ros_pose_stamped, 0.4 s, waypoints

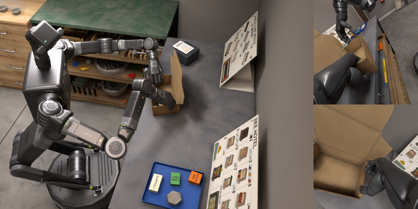R 556 -118 90, 2 23 -97, 99 -16 -2, 47, tips 12 14 124, 21 76 125, 4 76 125, -12 77 121, -27 79 109. L 537 107 21, 0 -19 -98, -2 98 -19, 5, tips 16 -41 121, 21 -60 124, 4 -62 124, -13 -66 121, -28 -66 109. Base. Camera 369 -1134 1250, 10 66 -75, 99 -17 -2
right_pose: {position: {x: 0.5560, y: -0.1180, z: 0.0904}, orientation: {x: -0.758, y: -0.641, z: -0.081, w: 0.084}}
right_gripper: {position: 0.0470}
right_thumb: {thumb_x: 0.0122, thumb_y: 0.0142, thumb_z: 0.1245}
right_index: {index_x: 0.0208, index_y: 0.0764, index_z: 0.1254}
right_middle: {middle_x: 0.0039, middle_y: 0.0762, middle_z: 0.1248}
right_ring: {ring_x: -0.0122, ring_y: 0.0773, ring_z: 0.1213}
right_little: {little_x: -0.0270, little_y: 0.0791, little_z: 0.1094}
left_pose: {position: {x: 0.5368, y: 0.1075, z: 0.0213}, orientation: {x: 0.007, y: -0.996, z: 0.094, w: 0.001}}
left_gripper: {position: 0.0050}
left_thumb: {thumb_x: 0.0161, thumb_y: -0.0408, thumb_z: 0.1215}
left_index: {index_x: 0.0206, index_y: -0.0601, index_z: 0.1243}
left_middle: {middle_x: 0.0041, middle_y: -0.0615, middle_z: 0.1238}
left_ring: {ring_x: -0.0127, ring_y: -0.0656, ring_z: 0.1207}
left_little: {little_x: -0.0275, little_y: -0.0662, little_z: 0.1091}
base: {forward: 0.0000, left: 0.0000, turn_left: 0.000}

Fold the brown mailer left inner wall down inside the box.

right_pose: {position: {x: 0.5536, y: -0.1179, z: 0.0854}, orientation: {x: -0.756, y: -0.644, z: -0.085, w: 0.078}}
right_gripper: {position: 0.0439}
right_thumb: {thumb_x: 0.0149, thumb_y: 0.0178, thumb_z: 0.1244}
right_index: {index_x: 0.0208, index_y: 0.0772, index_z: 0.1258}
right_middle: {middle_x: 0.0041, middle_y: 0.0764, middle_z: 0.1249}
right_ring: {ring_x: -0.0121, ring_y: 0.0766, ring_z: 0.1213}
right_little: {little_x: -0.0271, little_y: 0.0792, little_z: 0.1094}
left_pose: {position: {x: 0.5358, y: 0.1070, z: 0.0199}, orientation: {x: 0.022, y: -0.998, z: 0.065, w: 0.000}}
left_gripper: {position: 0.0000}
left_thumb: {thumb_x: 0.0176, thumb_y: -0.0577, thumb_z: 0.1146}
left_index: {index_x: 0.0203, index_y: -0.0482, index_z: 0.1205}
left_middle: {middle_x: 0.0040, middle_y: -0.0565, middle_z: 0.1226}
left_ring: {ring_x: -0.0127, ring_y: -0.0643, ring_z: 0.1207}
left_little: {little_x: -0.0275, little_y: -0.0641, little_z: 0.1091}
base: {forward: -0.0001, left: 0.0005, turn_left: 0.000}
